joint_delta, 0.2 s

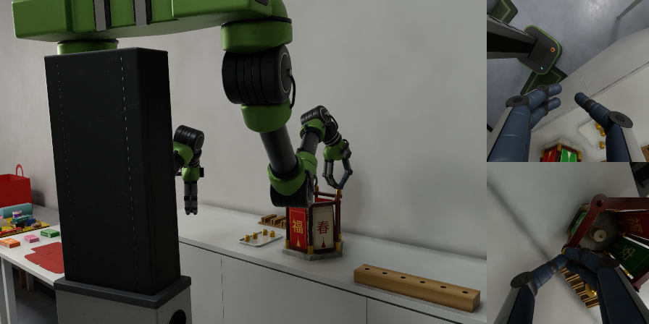R joints -4 35 89 -30 -92 -142, 686 -233 210, 4 -3 -100, -72 69 -5, 0, tips 0 -10 145, 12 4 144, -12 4 144. L joints -13 2 132 -24 -106 -151, 434 180 160, -9 -3 -100, 87 49 -9, 19, tips 0 19 145, 12 -18 147, -12 -18 146. Torso joints 811. Base. Camera -794 -595 509, 89 43 -14, 43 -90 -3

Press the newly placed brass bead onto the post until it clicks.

R503495480506512508500t500506500i500508506m500506505 L500506496499498499501t500500500i500500499m500500500 T498 B500500500
